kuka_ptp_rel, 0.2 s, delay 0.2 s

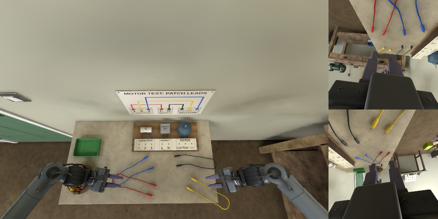R joints -27 52 -15 106 -64 -1 169, 157 -223 988, -15 69 -71, -98 -21 0, 26. L joints -28 47 -10 106 -69 -4 167, 158 222 989, -15 -69 -71, 98 -21 0, 26. Torso joints 699. Base. Head 0 69. Camera 216 0 1806, 36 0 -93, 0 -100 0

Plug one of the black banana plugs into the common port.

R: PTP_REL {A1 3.58, A2 -2.41, A3 -1.94, A4 -2.72, A5 -0.52, A6 -1.18, A7 0.19}
R: GRIP(19.2)
